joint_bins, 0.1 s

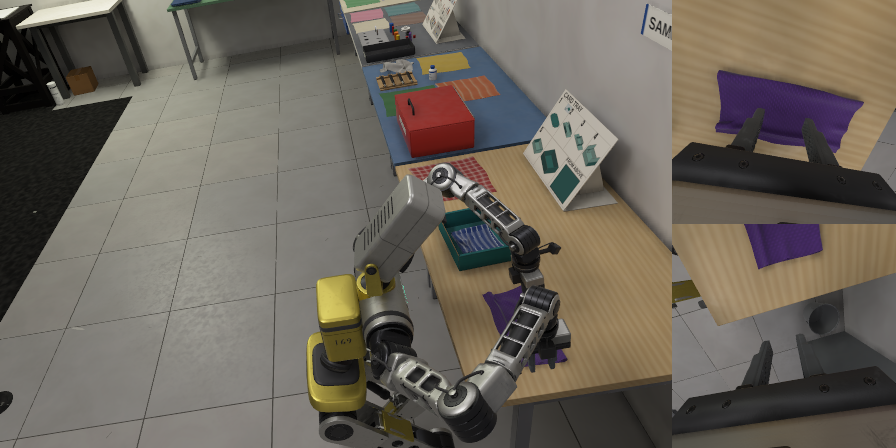R joints 145 57 -122 111 -62 92 -41, 384 -264 953, 9 0 -100, 100 -3 9, 33. L joints 128 8 -116 86 -57 74 68, 455 -2 902, 14 1 -99, 3 -100 0, 52. Torso joints 228. Base. Camera 12 -1025 2006, -4 80 -59, 99 -7 -15

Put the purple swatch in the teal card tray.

128 128 128 128 128 128 128 77 126 128 128 128 128 127 128 121 128 128 128 128
